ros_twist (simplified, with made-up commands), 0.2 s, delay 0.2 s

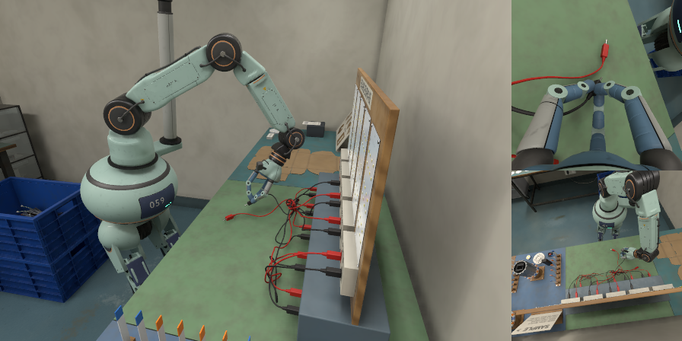R 343 182 58, -30 -52 -80, -86 51 -1, 3, tips 0 -12 146, 3 2 141, -9 10 146. Base. Camera 860 -543 556, -52 75 -40, 82 57 -1

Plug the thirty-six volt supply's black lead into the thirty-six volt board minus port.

twist: {linear: {x: 0.008, y: 0.009, z: 0.039}, angular: {x: 0.11, y: -0.61, z: -0.22}}
gripper: {position: 0.000}
thumb: {thumb_x: 0.000, thumb_y: 0.000, thumb_z: 0.000}
index: {index_x: 0.000, index_y: 0.000, index_z: 0.000}
middle: {middle_x: 0.000, middle_y: 0.000, middle_z: 0.000}
cmd_vel: {linear: {x: 0.000, y: 0.000}, angular: {z: 0.00}}
